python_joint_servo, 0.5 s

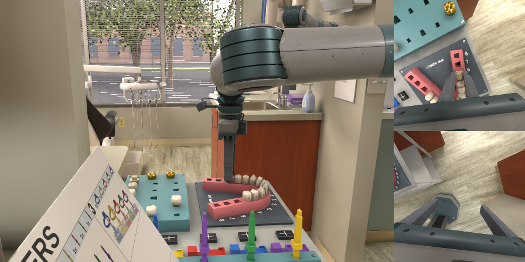R joints 100 48 -82 125 -76 98 -101, 476 -213 228, 0 0 -100, 0 -100 0, 128. L joints 88 43 -102 112 84 -78 83, 551 213 25, 0 0 -100, 23 -97 0, 24. Torso joints 750. Base. Camera 246 1055 374, 42 -87 -24, -90 -44 0
right.servo_j([1.742, 0.829, -1.439, 2.186, -1.328, 1.712, -1.760])
right.gripper.move(0.128)
left.servo_j([1.544, 0.756, -1.788, 1.958, 1.462, -1.359, 1.446])
left.gripper.move(0.024)
torso.move(0.750)
base.move(0.000, 0.000, 0.000)

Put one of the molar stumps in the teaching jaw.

left.servo_j([1.531, 0.755, -1.792, 1.955, 1.449, -1.350, 1.446])
left.gripper.move(0.017)
